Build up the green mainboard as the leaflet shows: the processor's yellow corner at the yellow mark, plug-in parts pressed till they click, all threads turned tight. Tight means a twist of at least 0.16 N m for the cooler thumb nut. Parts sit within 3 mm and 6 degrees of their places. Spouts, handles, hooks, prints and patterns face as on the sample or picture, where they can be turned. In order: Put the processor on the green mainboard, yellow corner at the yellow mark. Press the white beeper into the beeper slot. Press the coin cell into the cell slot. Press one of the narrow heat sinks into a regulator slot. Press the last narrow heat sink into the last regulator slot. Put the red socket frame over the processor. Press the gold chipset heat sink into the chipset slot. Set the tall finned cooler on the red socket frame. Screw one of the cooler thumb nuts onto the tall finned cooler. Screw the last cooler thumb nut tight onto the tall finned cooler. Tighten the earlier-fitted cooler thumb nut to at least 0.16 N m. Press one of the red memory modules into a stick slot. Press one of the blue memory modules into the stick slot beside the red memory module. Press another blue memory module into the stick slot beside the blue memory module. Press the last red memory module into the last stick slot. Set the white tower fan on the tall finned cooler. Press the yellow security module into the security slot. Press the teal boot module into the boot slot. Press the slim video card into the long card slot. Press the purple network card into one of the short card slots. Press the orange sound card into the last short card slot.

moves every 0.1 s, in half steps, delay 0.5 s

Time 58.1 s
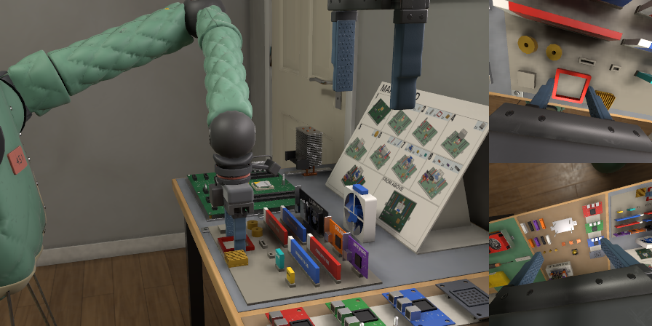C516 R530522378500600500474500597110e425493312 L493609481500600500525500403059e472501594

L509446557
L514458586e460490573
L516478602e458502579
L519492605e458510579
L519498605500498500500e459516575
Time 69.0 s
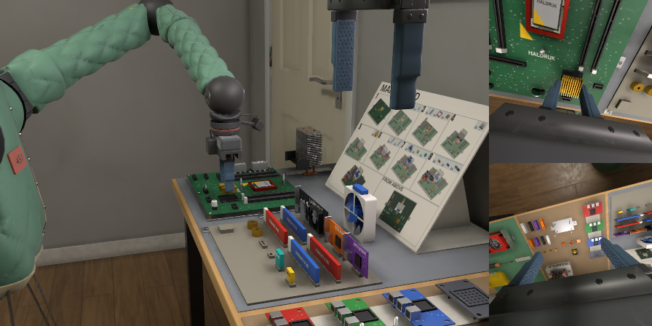C516 R530522378500600500474500597110e425494312 L488600539500600500526500403035e434500644

L497540501
L497542501
L497536501
L496522501
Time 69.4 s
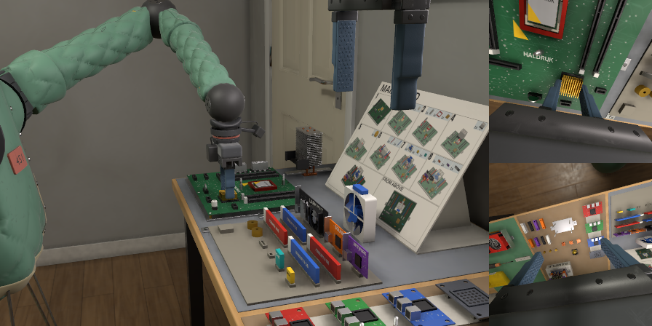C516 R530522378500600500474500597110e425494311 L488604539500600500526500403035e436502644

L496510501e509502492
L496502501e507498492
L496498501e506502495
hold
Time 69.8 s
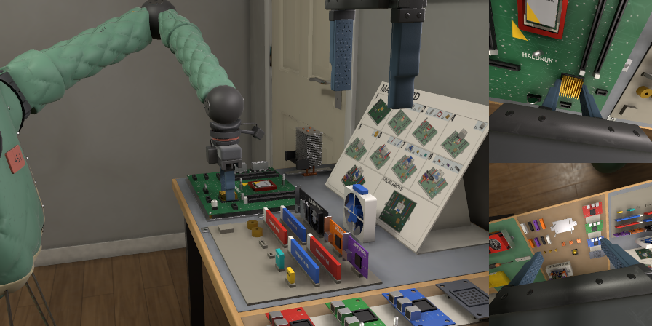C516 R530521377500600500474500597110e426493312 L488605539501600500525500403035e436503644

hold
hold
hold
L498498499499498502529
